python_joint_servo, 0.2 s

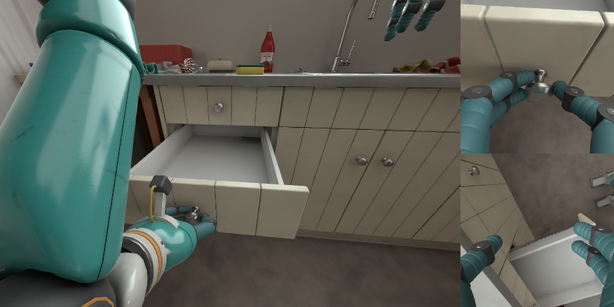R joints 122 71 -74 83 103 -102 -118, 568 -264 996, -1 -1 -100, -93 36 0, 79, tips 0 -48 146, 12 48 147, -12 47 147. L joints 110 17 -141 130 -164 105 76, 384 111 669, 81 0 -58, -1 -100 0, 23, tips 0 25 144, 12 -11 146, -12 -19 147. Torso joints 376. Base. Head 6 29. Camera 185 9 926, 87 9 -48, 10 -99 0
right.servo_j([2.134, 1.235, -1.300, 1.441, 1.804, -1.777, -2.062])
right.gripper.move(0.079)
right.move_thumb(0.000, -0.048, 0.146)
right.move_index(0.012, 0.048, 0.147)
right.move_middle(-0.012, 0.047, 0.147)
left.servo_j([1.923, 0.298, -2.458, 2.272, -2.866, 1.840, 1.323])
left.gripper.move(0.023)
left.move_thumb(0.000, 0.025, 0.144)
left.move_index(0.012, -0.011, 0.146)
left.move_middle(-0.012, -0.019, 0.147)
torso.move(0.376)
base.move(0.000, 0.000, 0.000)
head.move(0.101, 0.499)

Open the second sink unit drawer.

right.gripper.move(0.078)
right.move_middle(-0.012, 0.048, 0.147)
left.servo_j([1.920, 0.297, -2.457, 2.270, -2.866, 1.844, 1.325])
left.gripper.move(0.025)
left.move_thumb(0.000, 0.027, 0.144)
left.move_index(0.012, -0.013, 0.146)
left.move_middle(-0.012, -0.021, 0.147)
head.move(0.102, 0.499)
